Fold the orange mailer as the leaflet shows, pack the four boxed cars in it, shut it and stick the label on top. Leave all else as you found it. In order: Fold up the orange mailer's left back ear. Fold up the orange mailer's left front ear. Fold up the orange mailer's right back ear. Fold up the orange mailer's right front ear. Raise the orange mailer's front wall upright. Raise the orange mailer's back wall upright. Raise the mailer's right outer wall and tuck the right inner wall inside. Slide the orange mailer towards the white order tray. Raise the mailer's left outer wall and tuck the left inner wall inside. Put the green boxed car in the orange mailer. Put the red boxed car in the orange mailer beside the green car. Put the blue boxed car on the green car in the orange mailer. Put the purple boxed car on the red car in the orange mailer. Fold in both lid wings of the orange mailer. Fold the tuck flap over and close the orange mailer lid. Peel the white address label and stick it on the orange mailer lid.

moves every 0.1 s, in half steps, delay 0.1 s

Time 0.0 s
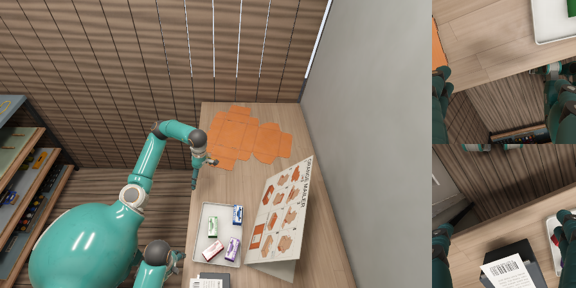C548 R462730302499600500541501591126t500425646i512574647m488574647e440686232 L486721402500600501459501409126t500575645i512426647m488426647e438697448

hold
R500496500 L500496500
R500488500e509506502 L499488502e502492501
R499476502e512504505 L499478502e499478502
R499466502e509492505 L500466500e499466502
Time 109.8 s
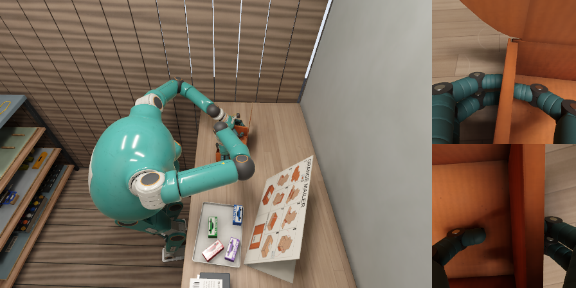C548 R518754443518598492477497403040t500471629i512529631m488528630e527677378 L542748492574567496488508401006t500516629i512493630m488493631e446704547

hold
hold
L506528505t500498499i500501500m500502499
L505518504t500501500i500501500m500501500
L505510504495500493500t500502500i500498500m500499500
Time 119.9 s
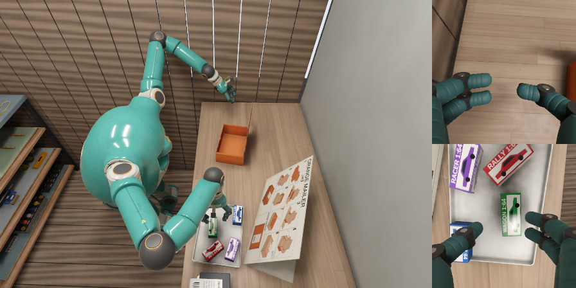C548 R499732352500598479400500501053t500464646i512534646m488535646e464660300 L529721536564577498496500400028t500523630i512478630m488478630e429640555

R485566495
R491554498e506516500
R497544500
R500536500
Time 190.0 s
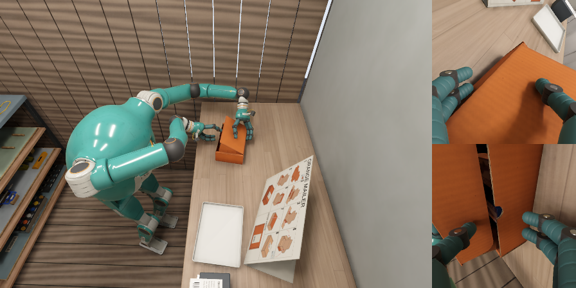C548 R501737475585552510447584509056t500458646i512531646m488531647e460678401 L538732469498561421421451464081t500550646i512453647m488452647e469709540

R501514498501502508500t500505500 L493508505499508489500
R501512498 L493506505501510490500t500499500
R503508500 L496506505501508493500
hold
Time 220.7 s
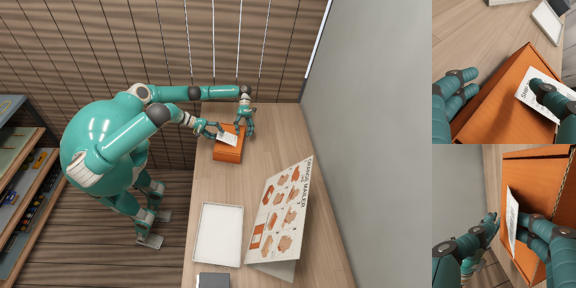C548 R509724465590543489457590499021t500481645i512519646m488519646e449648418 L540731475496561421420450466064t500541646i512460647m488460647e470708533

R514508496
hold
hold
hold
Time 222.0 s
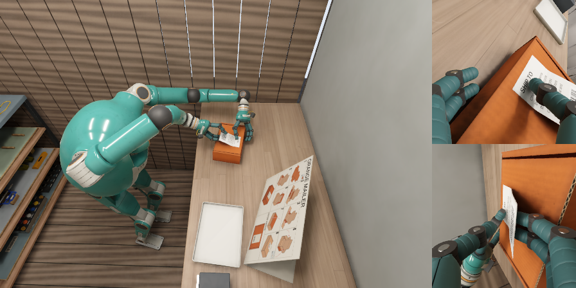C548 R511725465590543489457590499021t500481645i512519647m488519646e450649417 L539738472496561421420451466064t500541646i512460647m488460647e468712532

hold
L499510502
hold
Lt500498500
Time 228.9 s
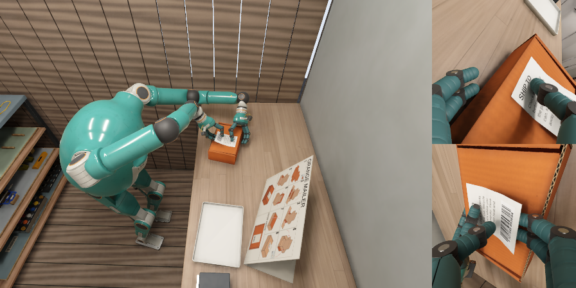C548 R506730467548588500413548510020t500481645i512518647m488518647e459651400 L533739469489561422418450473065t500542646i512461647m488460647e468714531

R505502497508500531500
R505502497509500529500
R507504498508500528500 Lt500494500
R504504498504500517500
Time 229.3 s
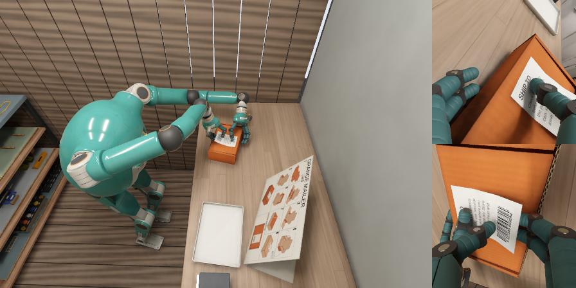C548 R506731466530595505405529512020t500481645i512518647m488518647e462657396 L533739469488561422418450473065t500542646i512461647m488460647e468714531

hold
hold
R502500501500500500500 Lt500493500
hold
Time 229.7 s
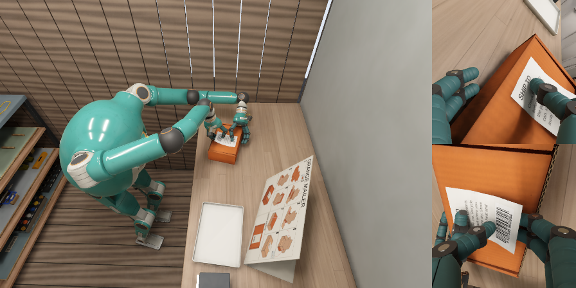C548 R506731466528596506404527512020t500481645i512518647m488518647e462658396 L533739469488561422418450473065t500542646i512461647m488460647e468714531

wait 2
Lt500493499m500500499
hold
R503502500
hold
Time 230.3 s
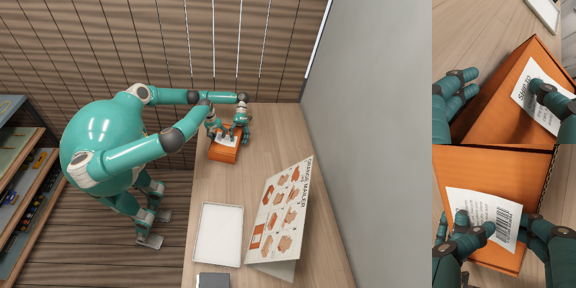C548 R506731467528596506404527512020t500481645i512518647m488518647e462658396 L533739469488561422418450473064t500541645i512461647m488460646e468714531

Lt500493500
Lm500500501
hold
R497500500 Lm500501501
R490500502
R486500504
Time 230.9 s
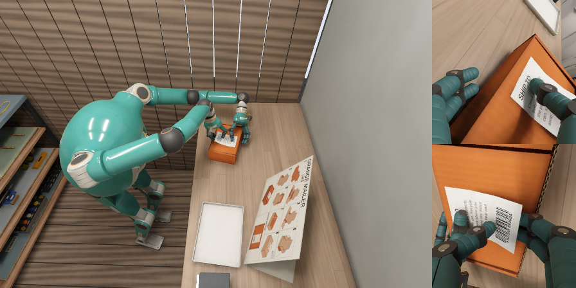C548 R504731467528596506404527512020t500481645i512518647m488518647e462658396 L533739469488561422418450473065t500542645i512461647m488460647e468714531

R486500504 Lt500492500
R490500502
hold
R502500501
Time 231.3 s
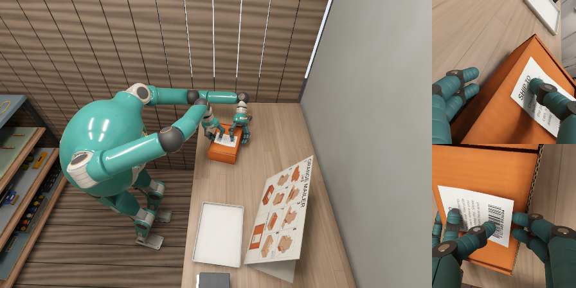C548 R503731467528596506404527512020t500481645i512518647m488518647e462657396 L533739469488561421418450473064t500541645i512461647m488460647e468714531

R502500501
hold
R506492500500502497500t500502499i500499499m500497499 L500508500m500501500
R516474500497504492500t500506498i500495499m500494498 L500502500
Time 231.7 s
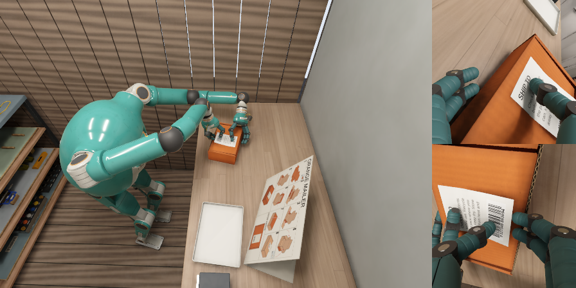C548 R503730467530595505405529513018t500482645i512518646m488517647e461656396 L533739469488561422418450473064t500541646i512461647m488460647e468714531

R524470502493508484500t500502499i500498499m500498499e486474525 L503496503
R527484505490510475500t500506499i500495499m500495499e483478535 L505490507
R527496505489512472500t500497501i500502501m500502501e483488544 L511490512
R527500505489512472500t500502500i500498500m500498500 L517494514t500498500
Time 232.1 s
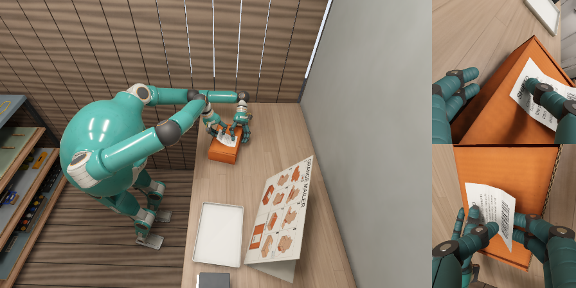C548 R509726468544590496412544517011t500486644i512514646m488513646e458652403 L534738471489561422418450473057t500535645i512461647m488460647e468713532

R529498506488512471500t500497501i500502501m500503501 L518498513t500502500m500499500
R529502506488512471500 L511510509t500506500
R525506505491512474500t500498501 L506512505t500506500
R519518503494508482500 L503514503
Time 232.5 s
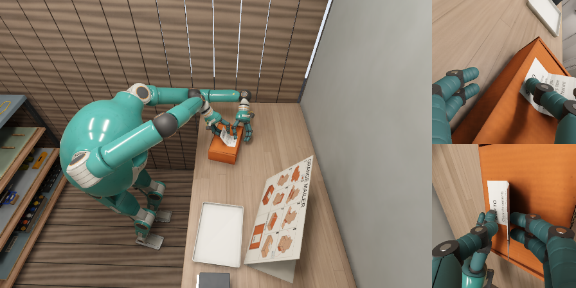C548 R516726469561578485425563519015t500483645i512516646m488516647e454654412 L537738473489561421418450473062t500539645i512461647m488460647e470712530

R511526502496504489500 L502512501t500503500
R506530500
R503524500
hold
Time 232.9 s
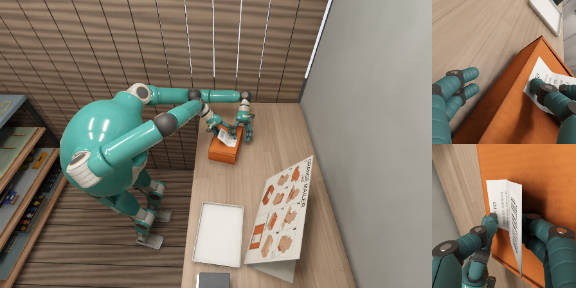C548 R518731469565574482428567520015t500483645i512515646m488516646e454658415 L537739473489561421418450473065t500542645i512461647m488460647e470712530

R500504500
hold
hold
R476506506 Lt500499501
R453508512 L498506499
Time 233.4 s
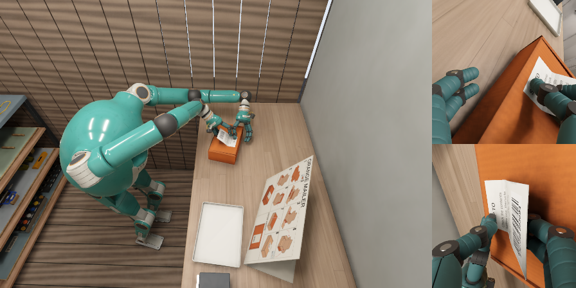C548 R516731469565574482428567520014t500483645i512514646m488515646e454657415 L537739473489561421418450473065t500542645i512461647m488460647e470712530

R440508512i500503501
R443508501m500503501
R459506478i500505502
R478506458m500504501 Lt500498500
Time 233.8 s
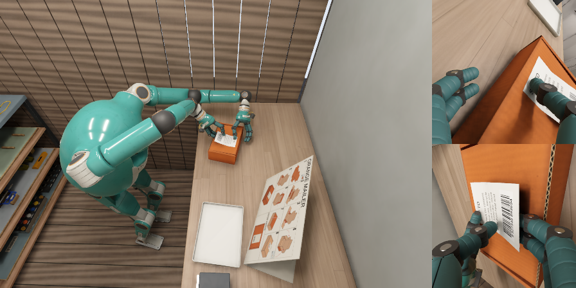C548 R506731469565574482429567520013t500483645i512511646m488514646e453652415 L537739473489561421418450473065t500542646i512461647m488460647e470712530

R508506457i500508502m500504501
R534506466i500508502
R551504475i500507501 Lt500496500
R559506480m500504501e509514489
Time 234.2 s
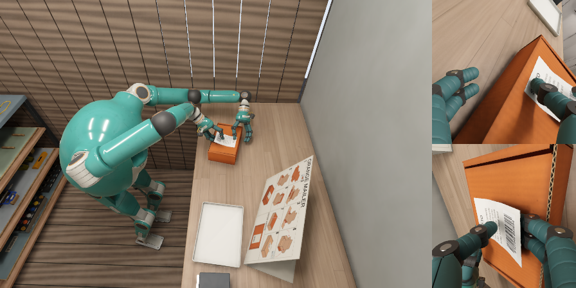C548 R509731462565574483428567520015t500483645i512515646m488515646e455651409 L537739473489561421418450473066t500543646i512461647m488460647e470712530

R562506480i500506502
R561506481i500506502
R562508480 Lt500496499
R562508480
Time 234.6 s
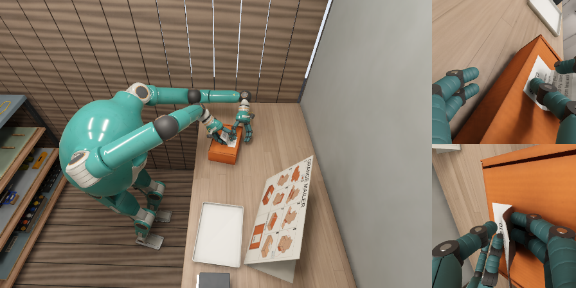C548 R521731459564575483428566520016t500483645i512517647m488515645e457655407 L537739473489561421418450473064t500541646i512461647m488460647e470712529

R543508487
R519508493
R510510495i500504501m500504503
Lt500499500
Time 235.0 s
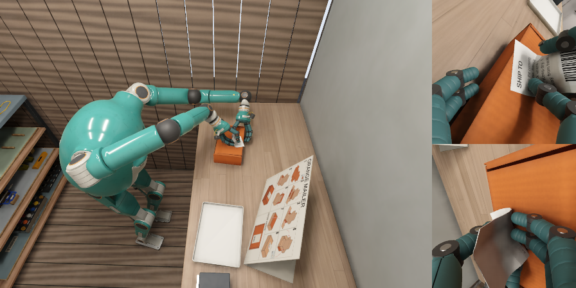C548 R527730457564575483428566520017t500483645i512517647m488516646e458657406 L537739473489561421418450473063t500540645i512461647m488460647e470711529

R507508495i500503501 Lm500501500
R502504494m500504503 Lt500500501
R498500493
R489498491i500502501 Lt500500501
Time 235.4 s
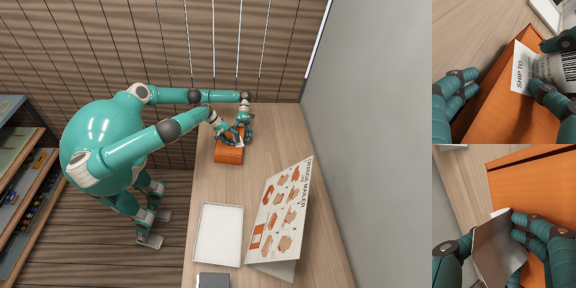C548 R527730457564575483428567520017t500483645i512518647m488517647e458656406 L537739473489561421418450473063t500541645i512461647m488460647e470712529

R481498492i500500501
R478496495i500499500m500500499
R480496496i500497499m500498499
R489498498 Lt500498500
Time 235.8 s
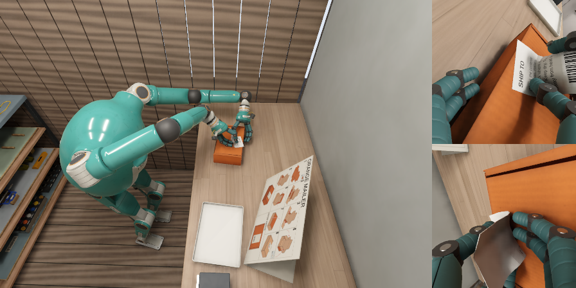C548 R523729455565574482428567520019t500482646i512518648m488519648e458653404 L537739473489561421418450473065t500542646i512461647m488460647e470712529

Rm500498499
hold
hold
R495500503500490497500 Lt500497500
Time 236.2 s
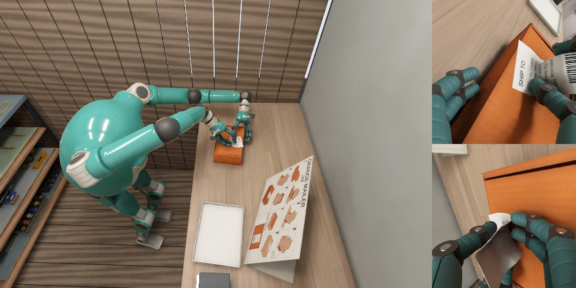C548 R522729455564574482428567520017t500483646i512517647m488516647e458652404 L537739473489561421418450473065t500542646i512461647m488460647e470711529

R490498505500480494500 Lt500497499
R490496505498478493500
R492496506498478493500
R492498506499478492500e498480487 Lt500497500m500499500
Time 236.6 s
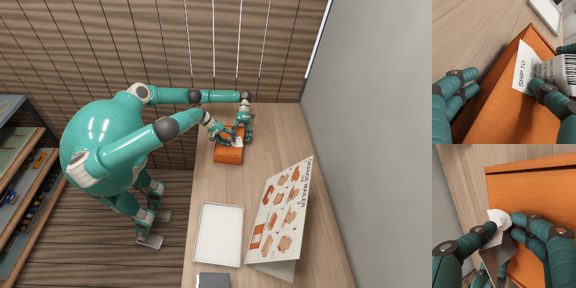C548 R520729456569572491429570509017t500482646i512516647m488516647e458649400 L537739473489561421418450473065t500542645i512461647m488460647e470712529

R489498506499478492500e496480486 Lt500496500
R488496505499478492500e496480486
R489498501501480490500
R489494501501480490500
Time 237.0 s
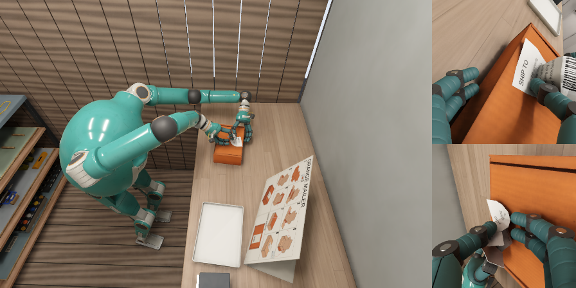C548 R518728457575566504434575497017t500482646i512516647m488516647e457644397 L537739473489561421418450473065t500542645i512461647m488460647e470712530

R489494501501480490500t500501500 Lt500495500
R487498500502480489500 Lm500501500
R487498500502482489500
R493498499500490494500
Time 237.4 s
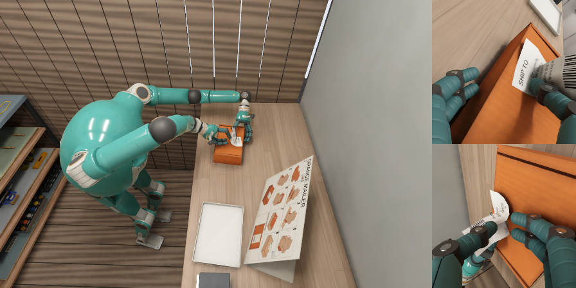C548 R516727458578560515441580489016t500483646i512516647m488516647e458643393 L537739473489561421418450473065t500542645i512461647m488460647e470712530

hold
hold
Lt500495500
R502500501500500503500t500496500i500503500m500504500
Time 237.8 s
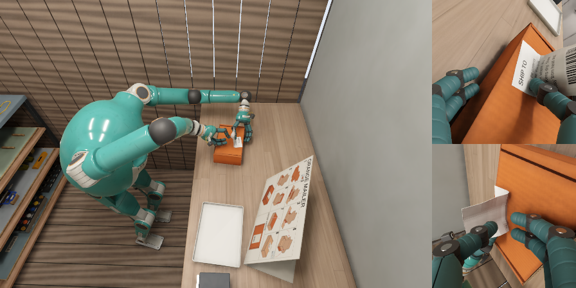C548 R515726458579559517442581487016t500483646i512516647m488516647e457642392 L537739473489561421418450473064t500542645i512461647m488460647e470712530

R500486503498502514500t500493500i500506500m500506500
R502470504493504526500t500494500i500505500
R500462506494506532500e480462501
R502460507495506533500e486474504
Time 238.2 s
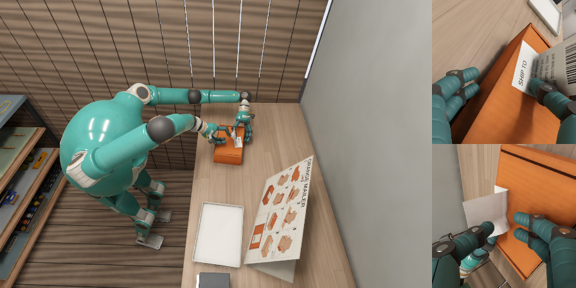C548 R515722458571570513432572486027t500477646i512521647m488521647e455637392 L537739473489561421418450473064t500541645i512461647m488460647e470712530

R505462507493506533500
R508468507493506533500
R515472507494504534500
R523478507494504534500
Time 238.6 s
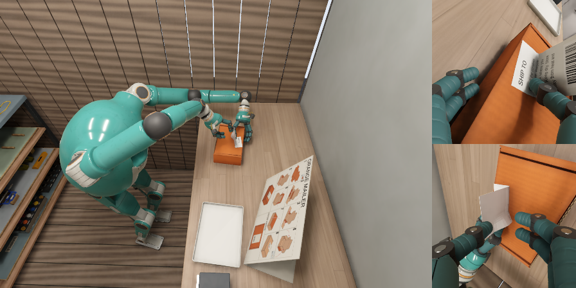C548 R516714460551585507415552487028t500477646i512522647m488522647e456639393 L537739473489561421418450473064t500541645i512461647m488460647e470712530

R530482508495504533500
R532486509495504530500
R530492505496502523500
R524500502498502514500 Lm500500499
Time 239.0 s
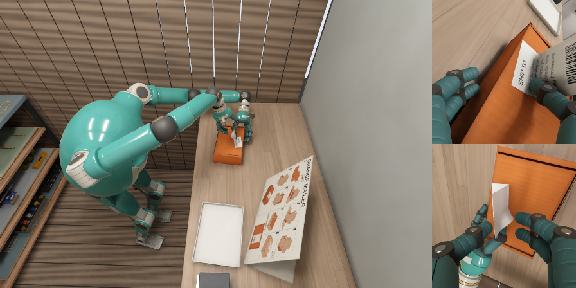C548 R521711462527596503405527488028t500477646i512522647m488522647e457650403 L537739473489561421418450473064t500541645i512461647m488460647e470712530

R526504501499502507500 Lt500495500
R527504502498502506500
R518506500499504507500 Lm500499500
R507506498
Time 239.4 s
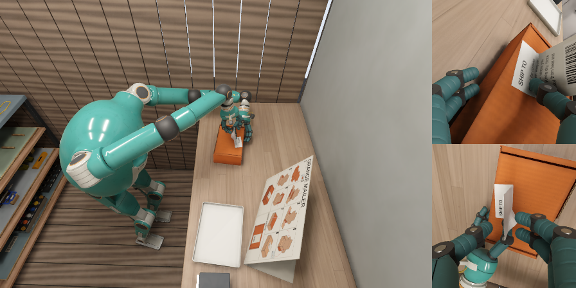C548 R525711463521598502403521489028t500477646i512522647m488522647e454662417 L537739473489561421418450473064t500541645i512461647m488460646e470712530

hold
hold
R503500500500500500500 Lm500500501
hold
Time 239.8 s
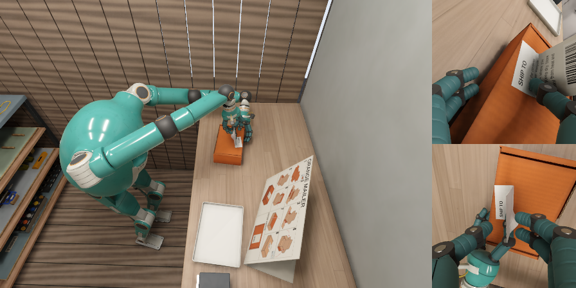C548 R526712462521598502403521490028t500477646i512522647m488522647e453663418 L537739473489561421418450473064t500541646i512461647m488460646e470712530

hold
hold
Lt500494500
R502506501t500505500i500494500m500494500
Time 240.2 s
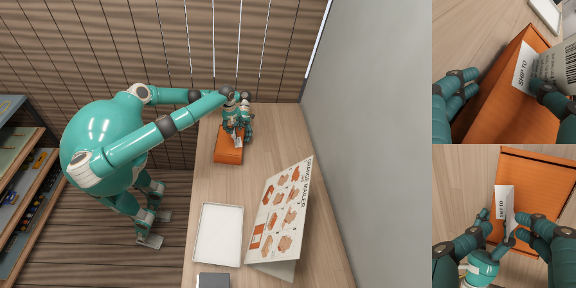C548 R526712462521598502403521490028t500477646i512522647m488522647e453663418 L537739473489561421418450473064t500541646i512461647m488460647e470712530

R502514501
R504520501t500505500i500494500
R503522500t500501500i500499500m500499500e507508495 Lt500495500
R500522503t500507498i500495498m500495498e507500485
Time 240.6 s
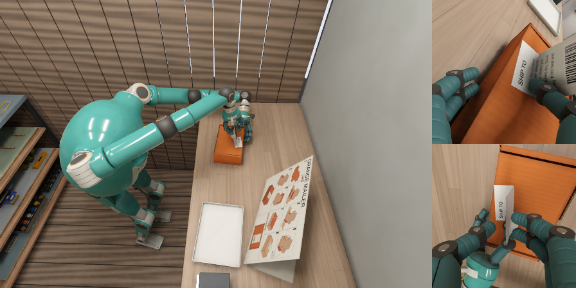C548 R526715462521598502403521490017t500482646i512516647m488517647e454665418 L537739473489561421418450473064t500541646i512461647m488460647e470712530

R500522500t500503500i500498500m500497500e513498482
R500516500t500505499i500495499m500496499
Rt500509496i500492497m500492497
R500504500t500499500i500501500m500501500
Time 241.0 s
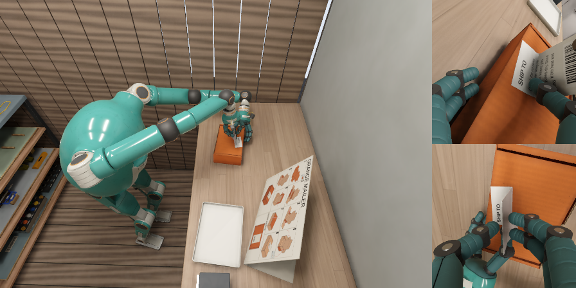C548 R526719463520598502403521490006t500488644i512511646m488512645e455664415 L537739473489561421418450473064t500541646i512461647m488460647e470712530

Rm500502501 Lt500495499m500501499
hold
hold
Rt500503501i500496501m500496501
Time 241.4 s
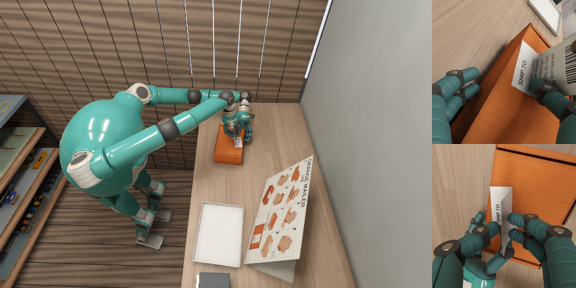C548 R526719462520598502403521490011t500485645i512514646m488513646e456664415 L537739473489561421418450473064t500541645i512461647m488461646e470712530

hold
Rt500504500i500495500m500495500
Rt500505500i500494500m500494500
Rt500505500i500494500m500494500 Lt500495500m500499501
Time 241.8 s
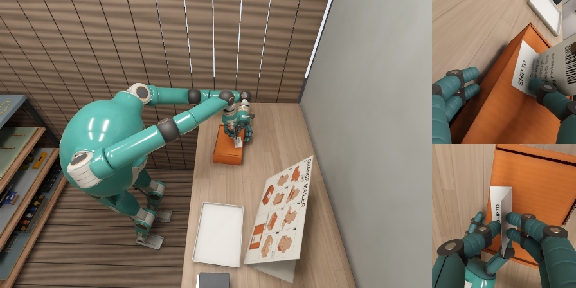C548 R526719462520598502403521490003t500489645i512509647m488509647e456664415 L537739473489561421418450473064t500541645i512461647m488461646e470712530

Rt500505500
Rt500501499i500498499m500498499
Rt500504497i500496497m500497497
hold
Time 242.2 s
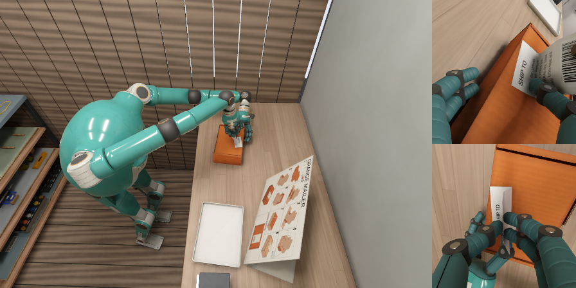C548 R526719462520598502403521490000t500491646i512507648m488506647e456664415 L537739473489561421418450473064t500541645i512461647m488459647e470712530

Rt500506498i500495498m500496498
Rt500505499m500495499
Lm500501500
hold
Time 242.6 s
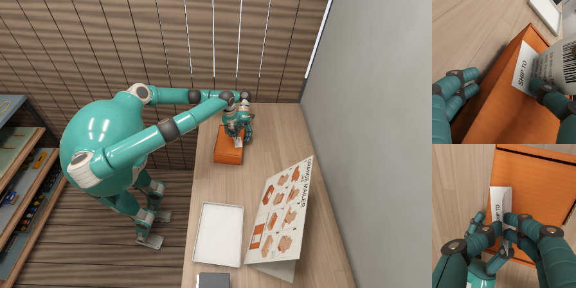C548 R526719462520598502403520490000t500492645i512507647m488506647e456664415 L537739473489561421418450473064t500541645i512461647m488459647e470712530

hold
R497498503499502492500
R492500503500504484500
R486504501502506483500 L502504501
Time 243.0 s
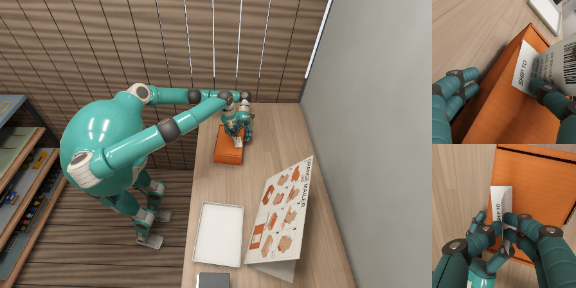C548 R525719463526596501404526492000t500492646i512506647m488506647e458659408 L537739473489561421418450473064t500541645i512461647m488460647e470712530

R483506501503508481500 Lm500501499
R479506503501508477500
R476508503501508474500 Lm500499500
R475510505501508474500 Lm500499500
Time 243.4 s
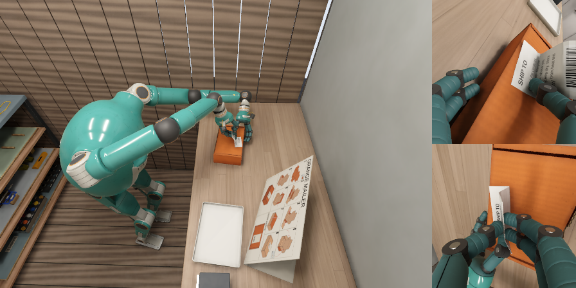C548 R521720462543590500410543498000t500492646i512506647m488506647e457649401 L537739473489561421418450473063t500541645i512461647m488461646e470712530

R476514506501508474500e481462510
R476516506501508474500e473462525
R476516506501508474500e475472529
R478518505501508474500e474480536
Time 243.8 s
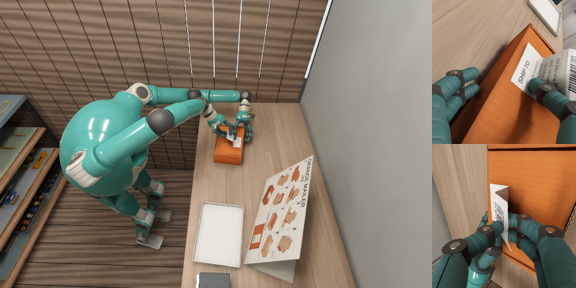C548 R517723463563578497422563504000t500492646i512507647m488506647e453641405 L537739473489561421418450473064t500541645i512461647m488460646e470712530

R481516507499508473500
R481520507498508475500
R482524506497508476500e481512544
R483524504495510475500e491526535
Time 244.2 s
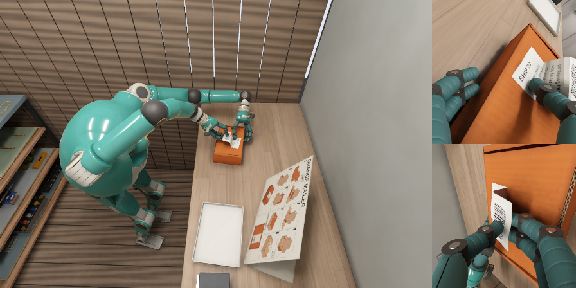C548 R513726463577563491437577506000t500491646i512508648m488506647e447640415 L537739473489560421418450473065t500542645i512461647m488460646e470712530

R485526503497510473500e494534534
R486526504498510475500e495538533
R490522502499506483500
hold
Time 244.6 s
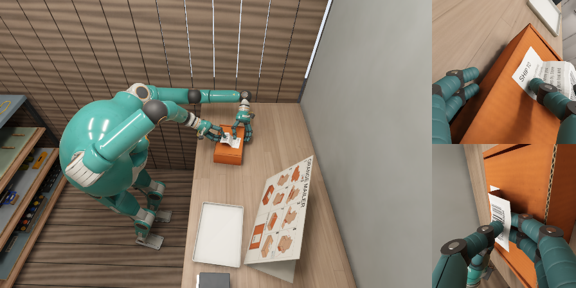C548 R510730464586550487451587508000t500491646i512506647m488507648e446646422 L537739473489561421418450473063t500541646i512461647m488460646e470712529

hold
hold
R500502497499500502500e505502494
R497504497500498500500e510504488
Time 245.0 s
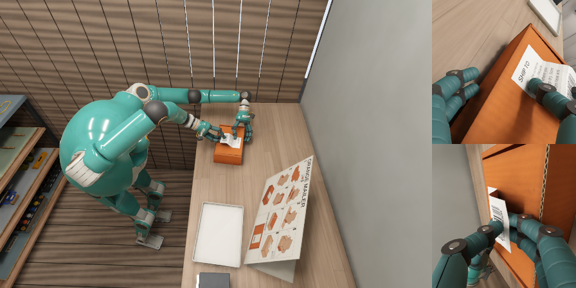C548 R510730464585550487450587508000t500491646i512506647m488507648e446647421 L537739473489561421418450473063t500540645i512461647m488460646e470712530

R497506495500496500500e513502482
R497504495500494500500e514502480 Lt500496500
hold
Ri500498499 Lt500497500
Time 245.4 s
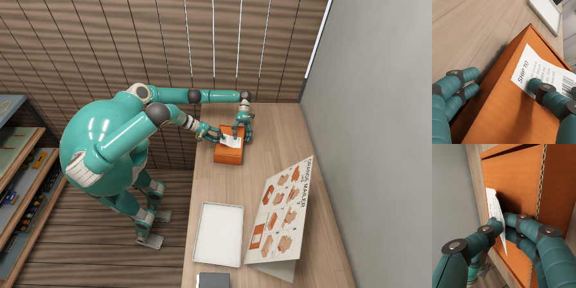C548 R509730463586550490450587506000t500491646i512505647m488505647e449647418 L537739473489561421418450473063t500540646i512461647m488460646e470712530

hold
Lt500497500
Rt500504498i500499500m500497499
R503500500t500502500m500499500
